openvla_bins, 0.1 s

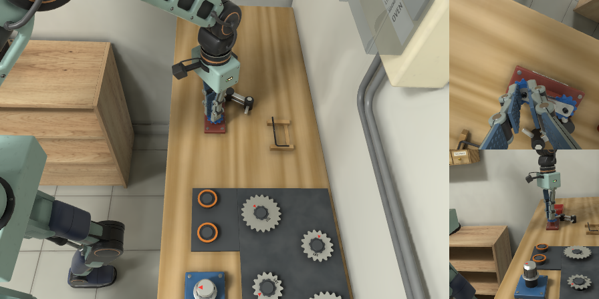R -29 -96 899, -6 54 84, -63 -67 39, 13. Base. Camera 769, 6 -55 -84

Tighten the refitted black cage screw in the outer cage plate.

129 129 128 130 104 91 23 128 128 128
